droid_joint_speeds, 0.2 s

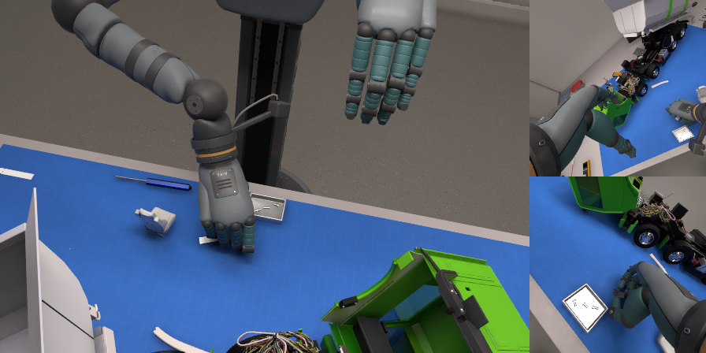R joints 81 19 -93 85 -123 53 -122, 521 55 1, -6 15 -99, 93 37 0, 8, tips 17 30 107, 18 64 108, 7 43 73, -10 40 64, -21 39 58. L joints 120 36 -75 77 82 -99 40, 511 167 338, 0 0 -100, -100 0 0, 96, tips 15 12 123, 21 -106 124, 4 -106 125, -13 -107 122, -28 -104 102. Torso joints 677. Camera 1037 115 747, -65 -5 -76, -18 98 9

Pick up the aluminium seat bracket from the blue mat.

[0.00, -0.01, 0.00, -0.03, 0.01, -0.01, -0.02, 0.89, 0.000, 0.000, 0.000, 0.000, 0.000, 0.000, 0.000, 0.000, 0.000, -0.001, 0.005, 0.001, 0.000, 0.000, 0.000, 0.00, 0.00, 0.00, 0.00, 0.00, 0.00, 0.00, 0.00, 0.000, 0.000, 0.000, 0.000, 0.000, 0.000, 0.000, 0.000, 0.000, 0.000, 0.000, 0.000, 0.000, 0.000, 0.000, 0.000]
